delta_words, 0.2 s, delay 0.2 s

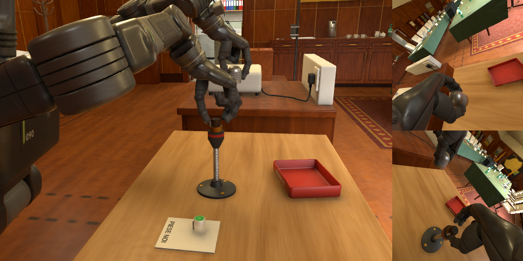R 40 202 732, 0 100 0, 94 0 33, 30, tips 15 25 124, 23 70 125, 6 71 125, -10 41 65, -21 39 59. L 101 134 912, 0 100 0, -93 0 -36, 29, tips 15 -24 124, 24 -68 126, 6 -69 126, -10 -43 56, -22 -42 51. Base. Camera 1187, -1 30 95, 100 3 0

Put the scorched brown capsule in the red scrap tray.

R down 4 tipaway 0 close 1t500501500i500497501m500498500r500500501l500500501 L right 0 close 15t503468489i497517495m500516494r499500500l501501501 B500500500
